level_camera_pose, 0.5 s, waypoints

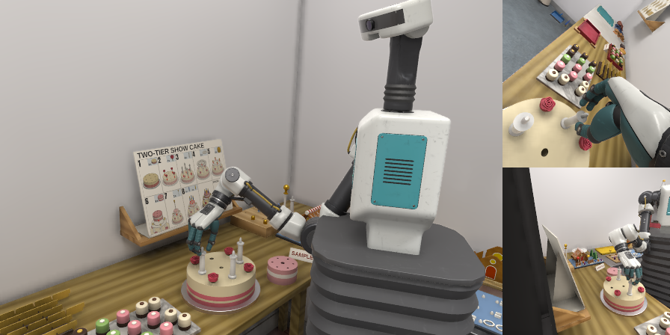R -128 526 1049, -8 100 -4, -68 -8 -73, 29, tips 15 25 124, 24 69 126, 6 68 125, -10 40 66, -21 39 60. Base. Camera 691, 1 25 97, 100 -4 0
R468631512492600496432492427029t500500500i500500500m500500500r500500500l500500500 B500500500

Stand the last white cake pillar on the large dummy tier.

R468624512492600496432492427028m500501500
